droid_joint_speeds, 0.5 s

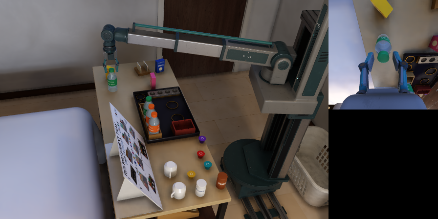R joints 3 95 225 230 0 -95 -107, 960 -44 146, 0 0 -100, -97 -24 0, 50. Torso joints 602. Base. Camera 703 1532 1225, -3 -75 -66, -100 0 4

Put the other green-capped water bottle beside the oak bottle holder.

[0.00, 0.00, 0.000, 0.000, 0.00, 0.00, 0.00, 0.77, 0.000, 0.000, 0.000, 0.000]
